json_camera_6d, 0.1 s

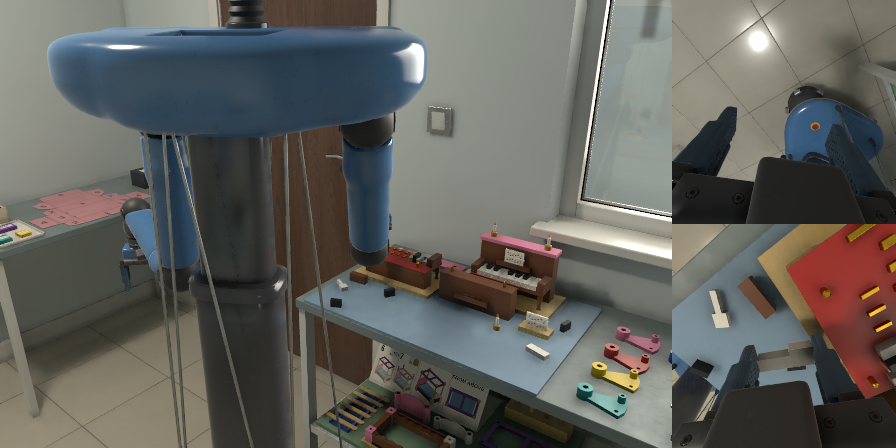R 113 86 1735, 1 93 36, 89 -18 42, 55. L -539 172 1644, 1 93 36, 99 -6 12, 94. Base. Camera 1563, -1 -93 -37
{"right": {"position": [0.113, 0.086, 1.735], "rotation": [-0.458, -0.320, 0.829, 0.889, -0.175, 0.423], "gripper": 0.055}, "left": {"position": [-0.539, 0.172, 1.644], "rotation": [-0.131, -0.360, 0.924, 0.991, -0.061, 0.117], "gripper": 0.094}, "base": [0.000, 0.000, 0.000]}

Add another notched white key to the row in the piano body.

{"right": {"position": [0.167, 0.068, 1.756], "rotation": [-0.626, -0.278, 0.729, 0.780, -0.235, 0.580], "gripper": 0.047}, "left": {"position": [-0.539, 0.172, 1.644], "rotation": [-0.131, -0.360, 0.924, 0.991, -0.061, 0.117], "gripper": 0.094}, "base": [0.000, 0.000, 0.000]}
